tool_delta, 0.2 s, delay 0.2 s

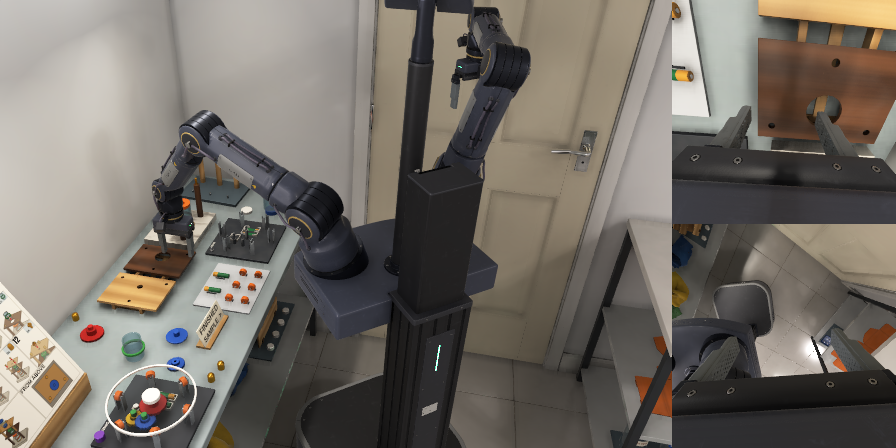R 396 656 1614, 0 100 0, 90 0 44, 110. L -467 1105 1488, 0 100 0, -98 0 21, 76. Base. Camera 1165, 1 56 83, 100 -2 0

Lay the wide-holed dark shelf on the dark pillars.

R500500500500500500500 L499498528 B500500500
